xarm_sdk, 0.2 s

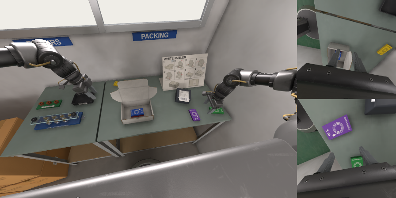R 445 -520 89, 0 4 -100, 98 -21 -1, 77. L 578 249 246, 0 -25 -97, 100 -1 1, 40. Base. Head -10 52. Camera 124 -13 715, 60 -11 -79, -18 -98 0
right.set_servo_cartesian([445.3, -519.7, 89.1, -179.4, -2.3, 77.8])
right.set_gripper_position(599)
left.set_servo_cartesian([578.0, 248.9, 246.0, 179.5, 14.3, 89.1])
left.set_gripper_position(305)
base.move(0.0, 0.0, 0.0)
head.move(-10.1, 52.1)

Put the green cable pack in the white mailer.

right.set_servo_cartesian([448.0, -578.9, 78.9, -180.0, -0.8, 76.3])
right.set_gripper_position(617)
